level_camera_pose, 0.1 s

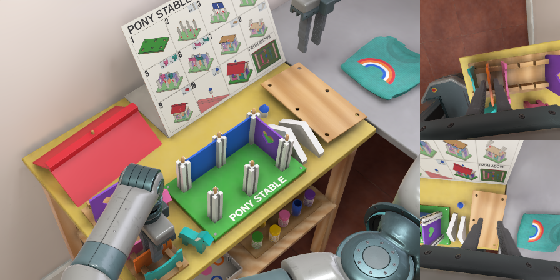R 255 995 1132, 0 100 0, 79 0 61, 37. L -130 1135 605, 0 100 0, -64 0 77, 20. Base. Camera 1908, 0 78 63, 100 0 0
R564749533500600500579500561037 L467784401500600500436500577020 B500500500

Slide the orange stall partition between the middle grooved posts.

L467784401500600500436500577000
